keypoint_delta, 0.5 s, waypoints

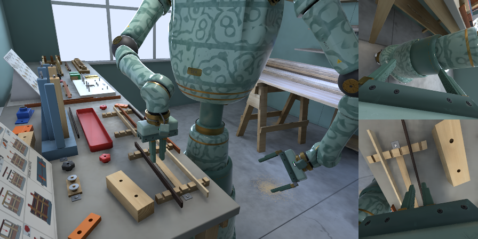R -51 375 578, 0 100 1, -87 0 -50, 18. L 367 519 703, -75 62 24, -23 -58 78, 110. Base. Camera 1258, 2 39 92, 100 -4 0

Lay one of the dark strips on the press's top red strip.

R500554500500500500500500500 L500500500 B500500500
